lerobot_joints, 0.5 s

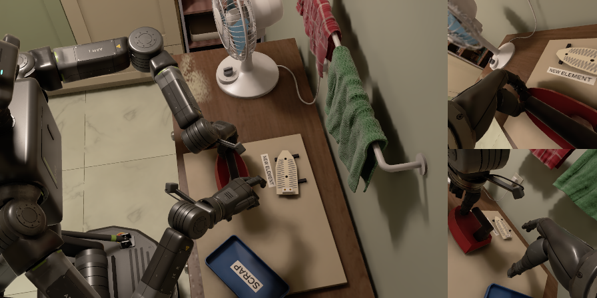R joints 45 50 -37 117 50 -57 20, 524 -167 162, 33 20 -92, 79 47 38, 96, tips 15 -12 123, 24 105 124, 6 106 125, -10 40 66, -22 39 60. L joints 89 10 -98 85 58 -105 129, 518 53 75, 1 0 -100, -58 -82 0, 20, tips 14 -29 124, 24 -65 125, 6 -65 124, -10 -42 58, -21 -41 53. Torso joints 285. Camera 422 -836 1343, 6 58 -82, 98 -19 -6
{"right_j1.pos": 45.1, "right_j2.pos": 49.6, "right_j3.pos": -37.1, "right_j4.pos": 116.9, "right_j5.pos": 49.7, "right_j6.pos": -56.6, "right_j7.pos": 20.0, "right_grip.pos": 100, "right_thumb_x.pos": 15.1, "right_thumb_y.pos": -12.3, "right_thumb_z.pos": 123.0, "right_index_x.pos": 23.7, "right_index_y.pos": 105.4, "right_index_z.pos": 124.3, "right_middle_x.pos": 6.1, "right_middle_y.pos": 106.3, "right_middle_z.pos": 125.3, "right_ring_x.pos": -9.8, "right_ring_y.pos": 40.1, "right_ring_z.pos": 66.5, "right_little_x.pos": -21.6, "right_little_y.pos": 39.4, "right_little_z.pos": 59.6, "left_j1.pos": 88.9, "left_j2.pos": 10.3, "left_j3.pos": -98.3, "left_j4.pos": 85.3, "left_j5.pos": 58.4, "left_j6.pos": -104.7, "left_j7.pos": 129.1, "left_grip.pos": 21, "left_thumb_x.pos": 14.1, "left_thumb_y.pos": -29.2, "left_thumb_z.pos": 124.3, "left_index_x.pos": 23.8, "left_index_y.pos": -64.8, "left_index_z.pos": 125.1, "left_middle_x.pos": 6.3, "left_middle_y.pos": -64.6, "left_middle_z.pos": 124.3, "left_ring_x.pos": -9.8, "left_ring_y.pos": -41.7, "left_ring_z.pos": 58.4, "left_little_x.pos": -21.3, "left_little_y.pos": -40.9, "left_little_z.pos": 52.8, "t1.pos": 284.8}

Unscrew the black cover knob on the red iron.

{"right_j1.pos": 45.0, "right_j2.pos": 49.6, "right_j3.pos": -37.1, "right_j4.pos": 116.9, "right_j5.pos": 49.6, "right_j6.pos": -56.6, "right_j7.pos": 20.1, "right_grip.pos": 100, "right_thumb_x.pos": 14.9, "right_thumb_y.pos": -12.0, "right_thumb_z.pos": 123.1, "right_index_x.pos": 23.1, "right_index_y.pos": 105.6, "right_index_z.pos": 124.3, "right_middle_x.pos": 6.0, "right_middle_y.pos": 106.3, "right_middle_z.pos": 125.3, "right_ring_x.pos": -9.7, "right_ring_y.pos": 40.1, "right_ring_z.pos": 66.6, "right_little_x.pos": -21.4, "right_little_y.pos": 39.5, "right_little_z.pos": 59.5, "left_j1.pos": 91.2, "left_j2.pos": 15.8, "left_j3.pos": -101.1, "left_j4.pos": 94.1, "left_j5.pos": 54.0, "left_j6.pos": -94.9, "left_j7.pos": 116.3, "left_grip.pos": 28, "left_thumb_x.pos": 14.0, "left_thumb_y.pos": -25.3, "left_thumb_z.pos": 124.0, "left_index_x.pos": 23.9, "left_index_y.pos": -68.6, "left_index_z.pos": 125.2, "left_middle_x.pos": 6.2, "left_middle_y.pos": -68.3, "left_middle_z.pos": 124.3, "left_ring_x.pos": -10.0, "left_ring_y.pos": -41.2, "left_ring_z.pos": 59.0, "left_little_x.pos": -21.3, "left_little_y.pos": -39.9, "left_little_z.pos": 53.8, "t1.pos": 285.2}
